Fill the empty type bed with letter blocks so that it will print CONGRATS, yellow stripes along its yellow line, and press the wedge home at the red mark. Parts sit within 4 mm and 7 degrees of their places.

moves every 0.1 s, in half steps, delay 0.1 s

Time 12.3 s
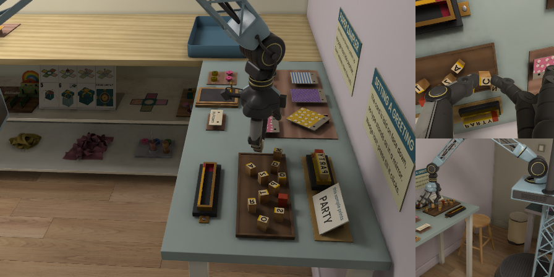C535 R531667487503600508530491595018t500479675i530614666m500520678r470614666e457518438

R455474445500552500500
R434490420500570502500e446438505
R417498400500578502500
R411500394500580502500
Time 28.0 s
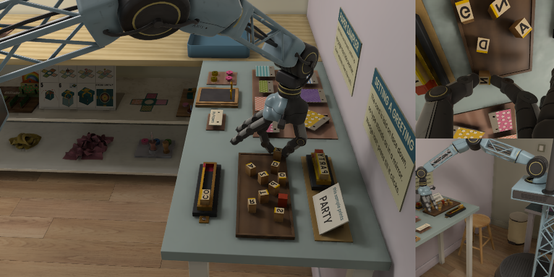C535 R545677491492600503405492531018t500478676i530621660m500520678r470622659e476550422

R498450498i500492506r500492506
R492452494500498502500i500492505r500492505
R480462485500496502500i500494504r500499501
R459480467500494500500
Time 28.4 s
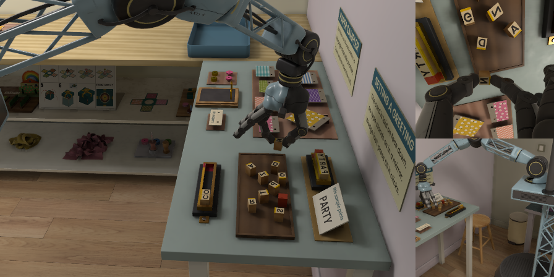C535 R545668491492600503405492531018t500478676i530611668m500519678r470609669e474544421

R435490448500490500500i500497502
R412496430500488502500
R402498419500488502500e470428425
R394500415500486500500
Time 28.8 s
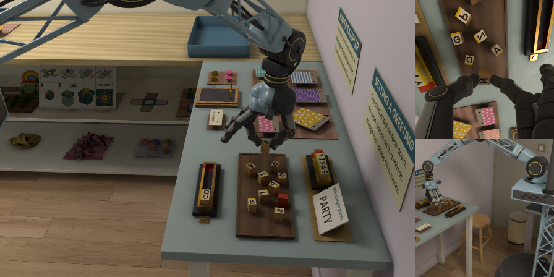C535 R533665481492600502403492525018t500478676i530606671m500519678r470613667e470532412

R392500415500486500500
R394502417500486502500
R398506419500488502500
R410508428500488502500
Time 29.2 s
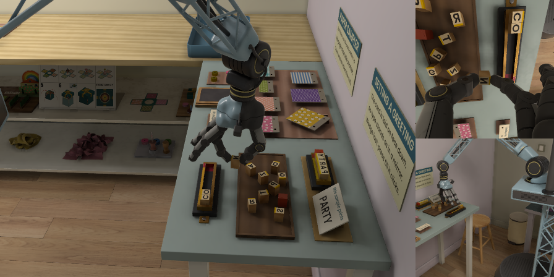C535 R512665464493600502401492515018t500478676i530606671m500519678r470613667e462517399

R426506440500488502500
R453504463
R475504479498496504500
R492502494498498502500
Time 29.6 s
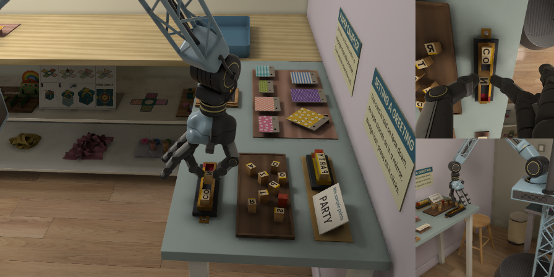C535 R496667452492600502401492508018t500478676i530606671m500519678r470613667e456509392

hold
hold
R500504498
R500510496
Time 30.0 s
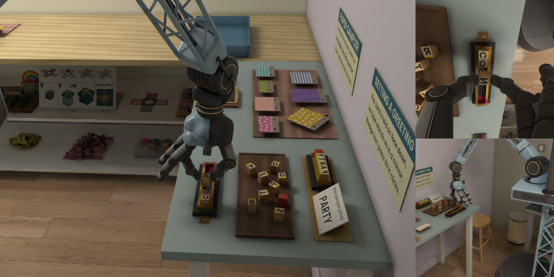C535 R495667451492600501401492507018t500478676i530606671m500519678r470613667e456509392

R500516496
R502518498502498498500
R500522500
R500524498500500500500
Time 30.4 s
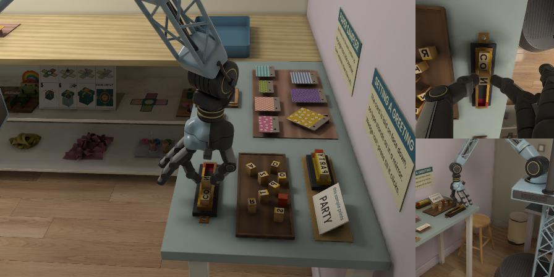C535 R495670451492600501401492507018t500478676i530606671m500519678r470613667e457510392

R500524498
R500520498
R498516498
R500510496
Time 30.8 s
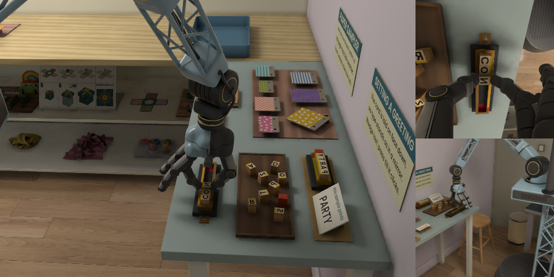C535 R495674450492600501401492507018t500478676i530606671m500519678r470613667e460513393

R500506498
hold
hold
Rt500502499m500496499r500501500
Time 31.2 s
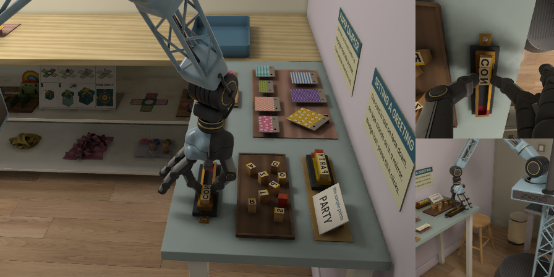C535 R495676450492600501401492507018t500478676i530606671m500519678r470613667e460514393

Rt500501500m500499500r500501500
Rt500499500m500501500
hold
Rt500498500m500501500r500499501
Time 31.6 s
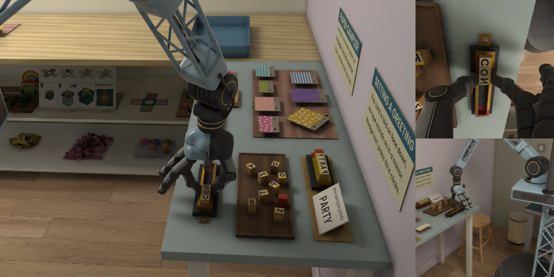C535 R495676450492600501401492507020t500478676i530606671m500521679r470614666e460514393

Rm500501500
Rt500496500m500504500
hold
Ri500508494r500505496
Ri500513491m500501500r500508493
R500494500i500515490r500508493
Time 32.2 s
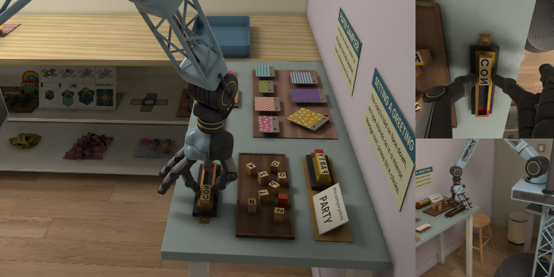C535 R495676450492600501401492507027t500474676i530606671m500524678r470613667e460514393

R500484500i500511492r500508494
R500472500i500507494
R502462500500502500500r500503497
R516462502500518500500
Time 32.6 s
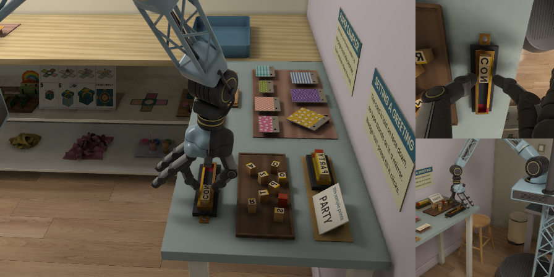C535 R495674450492600501401492507028t500473676i530621660m500525678r470623659e459512392

R540474509500544500500i500502499r500502498
R574490518500572502500r500503497
R607498529500592502500r500503497
R627502531500602502500r500505496
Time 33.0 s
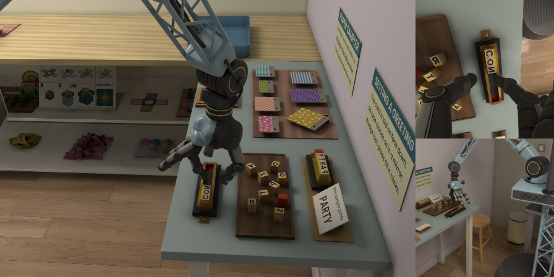C535 R503667452492600503406492534028t500473676i530625657m500525678r470621660e458511394

R635504536500606500500
R633508534500606500500r500505496
R627510533500604498500r500504496
R601510527500588498500r500502498
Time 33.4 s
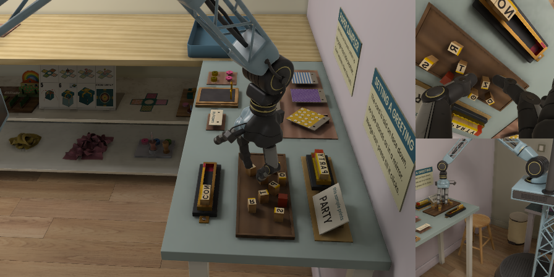C535 R526668458494600507446491583028t500473676i530625657m500525678r470622659e464520404

R566508518500564498500
R532504507500536498500
hold
R500500500500502498500
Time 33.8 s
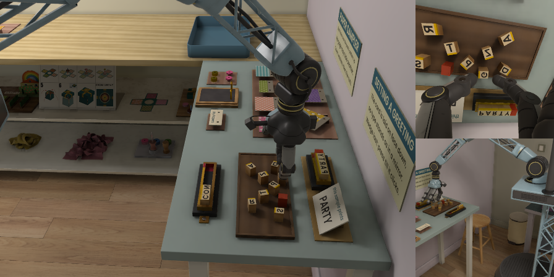C535 R544670463499600509500491600028t500473676i530625657m500525678r470625656e468527413

R498500498500500498500
hold
hold
R502506500
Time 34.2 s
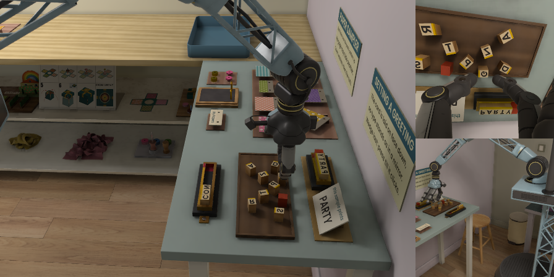C535 R544670463500600509502491600028t500473676i530625657m500525678r470625656e467526414

R502514500
R502526500
R500530500
R498528500
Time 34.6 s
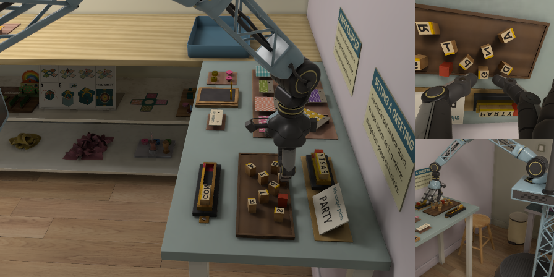C535 R545673463500600509501491600028t500473676i530625657m500525678r470625656e468528414

R498520500t500502500m500497500
R500510500t500506500m500494500
hold
Rt500505500m500494500
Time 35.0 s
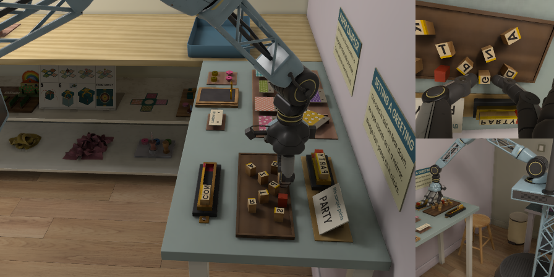C535 R545677463500600509501491600025t500475676i530625657m500523679r470625656e470531414

Rt500501500m500498500
Rt500503499i500498502m500494498r500497502
R500498500t500504498i500493506m500493497r500493506
R500486500t500506498m500492497r500493506
R500468500i500493506r500492506
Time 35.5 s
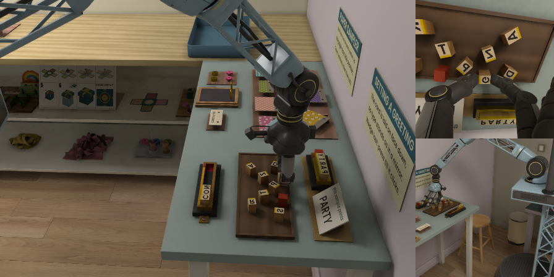C535 R545677463500600509501491600019t500478676i530624658m500520679r470623658e470531414

R500446498i500493505r500492506
R494432498500504500500r500492506
R478438495500526500500r500492505
R454454493500554500500i500495503r500493504
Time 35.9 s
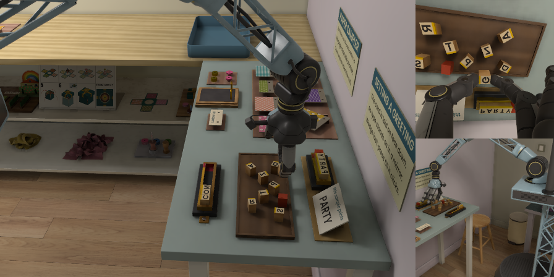C535 R544668462500600509502491600018t500478676i530613666m500519678r470613666e467524413

R422478488500578502500i500494504r500495503
R400492485500590502500
R384498481498596502500i500496503
R379498479498600502500
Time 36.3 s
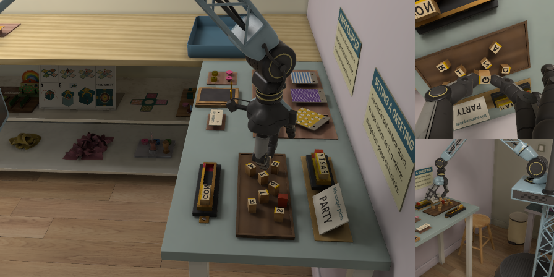C535 R531662460504600508548491587018t500478676i530608670m500519678r470606670e456509419

R379500479500602502500
R385500479500602502500i500500499
R394500483498596502500
R422500490498576502500
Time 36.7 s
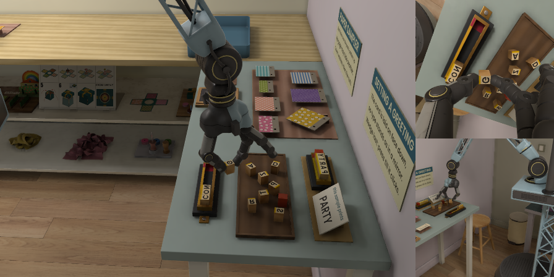C535 R510662456508600505590490542018t500478676i530606671m500519678r470606671e441496433

R454500495498552502500i500499500
R482502496500528502500
hold
hold
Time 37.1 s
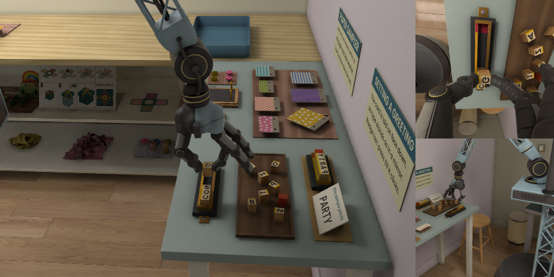C535 R496662454509600500599491494018t500478676i530605670m500519678r470606671e433493441

hold
hold
R500508502
R500518502
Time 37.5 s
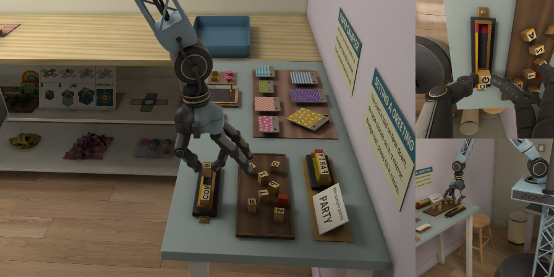C535 R495662454509600500599491493018t500478676i530605671m500519678r470606671e433493442

R500532502
R500540502
R498544500500502500500
R500540500
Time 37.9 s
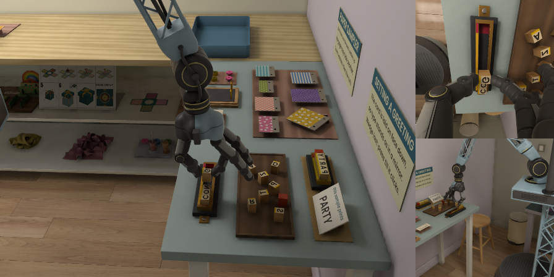C535 R495667454508600500599492493018t500478676i530605671m500519678r470606671e436496443

R498532498
R500524498
R498516496
R500510498
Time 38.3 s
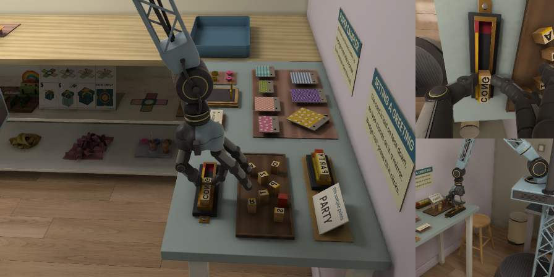C535 R495674454508600500599492492018t500478676i530605671m500519678r470606671e441501444

R500504498
hold
hold
hold
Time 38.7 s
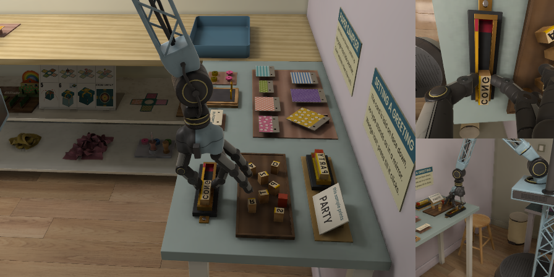C535 R495676454509600500599491492019t500478676i530605671m500519679r470606671e442502444

Rt500502499m500496499
Rt500499500m500499500
Rm500501500
hold
Rt500499500m500501500
Rt500498500m500501500
Rt500495500m500505500
Rt500496500m500504500
Rt500498500i500508495r500508495
R500500500i500512493r500513491
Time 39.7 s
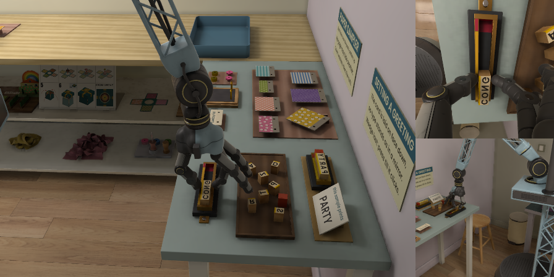C535 R495676454509600500599491492027t500474676i530605671m500524679r470606671e442502444

R500494500i500512492r500515490
R500484500i500511492r500511491
R500470500500498500500i500509493r500507494
R500460498500496500500
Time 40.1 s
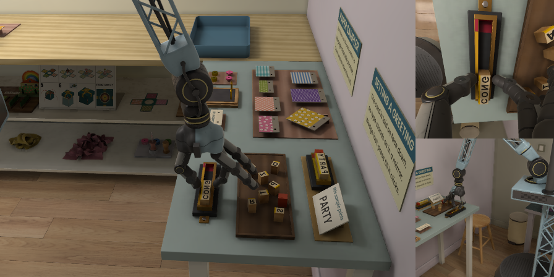C535 R495674454509600500599491492029t500473676i530617663m500525679r470620661e441501444

R510462494500478500500i500504497r500503498
R524476485500448500500
R541490475500424500500
R551498469500414500500
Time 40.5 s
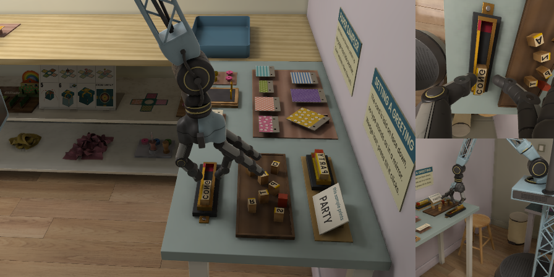C535 R497668453509600501599491509029t500473676i530625657m500525679r470625657e439497438

R555500469500414500500
R557502467500414500500
R559504466500412500500
R559506466502410500500
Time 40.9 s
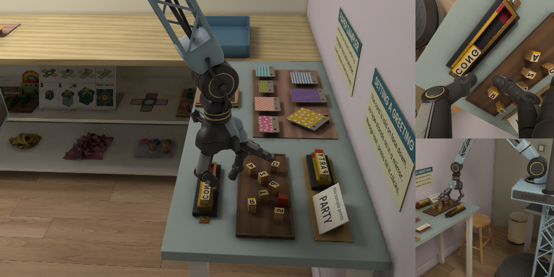C535 R508668447506600505576492564029t500473676i530625657m500525679r470625657e448500420

R559508466502408500500
R557510467502408500500
R543508475502424498500
R526506487500448498500
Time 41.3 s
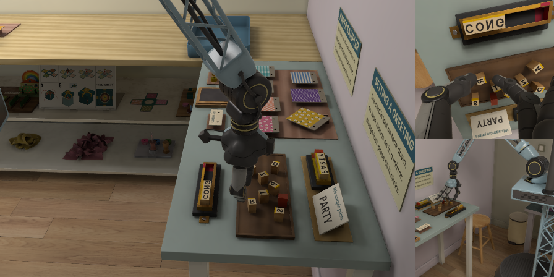C535 R520669440501600508521492597029t500473676i530625657m500525679r470625657e457509400

R510502494500472498500
R502502500500490500500
hold
hold
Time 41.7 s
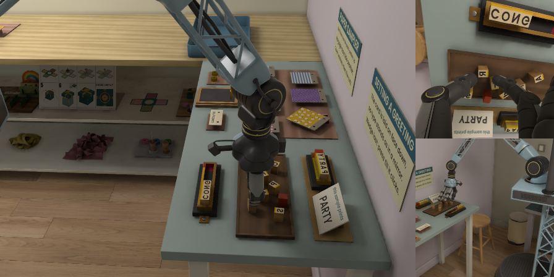C535 R523670438500600509496491600029t500473676i530625657m500525679r470625657e459513394

hold
hold
R500506500500498500500
R500514502
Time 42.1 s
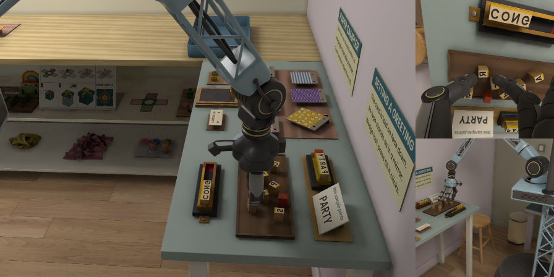C535 R523670438500600509497491600029t500473676i530625657m500525679r470625657e459513394

R500524502
R500530500
R498528498
R500522500t500503500m500497500
